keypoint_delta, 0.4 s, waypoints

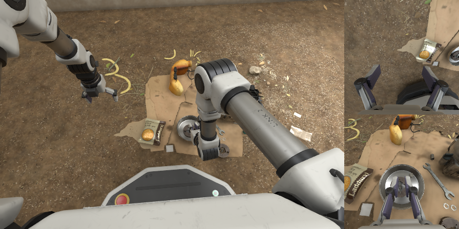R 106 800 385, -15 62 77, 98 2 17, 16. L -287 629 422, 0 100 0, 100 0 8, 96. Camera 900, 0 87 49, 100 0 0

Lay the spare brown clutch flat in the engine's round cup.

R535455501452534466588548454 L500500500500500500500500500
